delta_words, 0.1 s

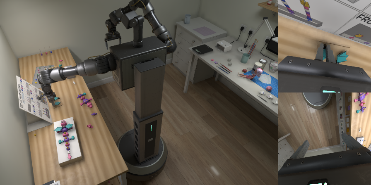R -222 882 1548, 0 100 0, -89 0 -45, 110. L -757 1270 1226, 0 100 0, -54 0 84, 10. Base. Camera 1299, 0 68 73, 100 0 0

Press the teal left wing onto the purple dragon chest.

R right 0 L right 1 up 12 tipaway 0 close 10
